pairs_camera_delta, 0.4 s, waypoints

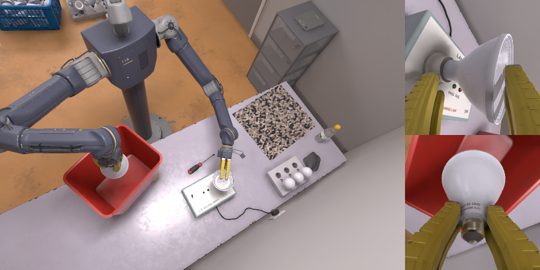R -377 122 984, -24 44 87, 95 27 12, 30. L 115 234 1342, -13 99 3, 1 3 -100, 83. Camera 1473, 13 -38 -91

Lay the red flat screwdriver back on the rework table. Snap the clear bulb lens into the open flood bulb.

R: position x=+1 y=+1 z=+0 rotation rx=+0.1 ry=-0.1 rz=+0.0 grip=-9 | L: position x=-2 y=+2 z=+8 rotation rx=+3.3 ry=+0.0 rz=+0.0 grip=-6
